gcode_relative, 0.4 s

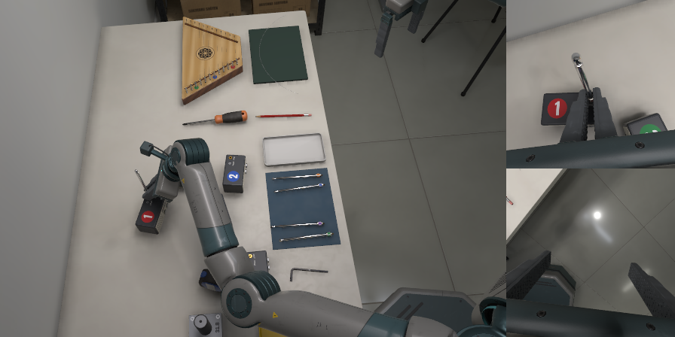R 720 -334 213, 0 0 -100, 0 -100 0, 128. L 857 446 72, 41 40 -82, 70 -71 1, 9. Camera 227 550 1126, 41 -30 -86, -64 -77 -4

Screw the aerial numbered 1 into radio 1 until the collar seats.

T1 G91 G1 X0.2 Y0.9 Z0.1
T2 G91 G1 X-1.0 Y1.9 Z-0.1 A-0.1 B-0.2 C-30.8 S0.3
